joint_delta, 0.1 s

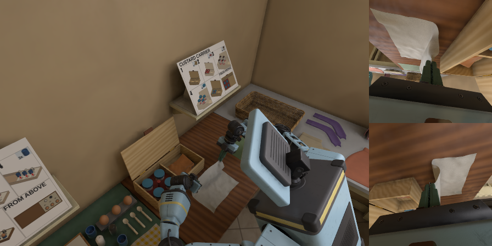R joints 103 42 -62 106 -91 85 -30, 522 -129 107, 8 42 -90, -100 0 -8, 2. L joints 122 47 -93 106 112 -50 139, 523 89 106, 7 -67 -74, 100 1 8, 2. Torso joints 339. Base. Camera 82 678 1141, 51 -57 -65, -74 -67 0

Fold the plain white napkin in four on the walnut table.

R505481498452509509475499 L492480510453523477475503 B500500500
